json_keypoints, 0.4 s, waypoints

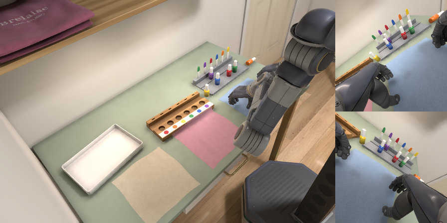R 373 -81 32, -1 9 -100, 99 11 0, 51, tips 15 14 124, 21 80 125, 4 81 126, -12 81 122, -28 83 109. L 351 112 32, 1 -8 -100, -99 -11 0, 52, tips 15 -14 124, 21 -80 125, 4 -81 126, -12 -81 122, -28 -83 109. Base. Camera -220 864 895, 62 -36 -70, -57 -82 -8
{"right": {"points": [374.1, -91.6, 151.3, 337.3, -85.2, 31.8, 408.3, -77.2, 31.7], "thumb": [15.2, 13.8, 124.1], "index": [21.0, 79.9, 125.4], "middle": [4.1, 80.6, 125.6], "ring": [-12.4, 81.3, 121.7], "little": [-27.6, 83.2, 109.2]}, "left": {"points": [349.8, 122.5, 151.7, 315.2, 108.3, 32.2, 386.3, 116.5, 32.1], "thumb": [15.3, -13.8, 124.1], "index": [21.0, -79.9, 125.4], "middle": [4.1, -80.8, 125.5], "ring": [-12.4, -81.0, 121.6], "little": [-27.5, -83.2, 109.2]}, "base": [0.0, 0.0, 0.000]}

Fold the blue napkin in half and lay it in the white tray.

{"right": {"points": [373.5, -91.9, 136.6, 336.8, -85.5, 17.1, 407.9, -77.5, 17.1], "thumb": [15.3, 13.6, 124.1], "index": [21.0, 79.4, 125.6], "middle": [4.1, 80.5, 125.6], "ring": [-12.5, 80.8, 121.7], "little": [-27.5, 83.8, 108.8]}, "left": {"points": [349.6, 122.8, 137.4, 314.9, 108.8, 17.9, 386.1, 116.4, 17.8], "thumb": [15.4, -13.6, 124.1], "index": [20.9, -79.9, 125.4], "middle": [4.1, -80.7, 125.5], "little": [-27.5, -83.8, 108.8]}}
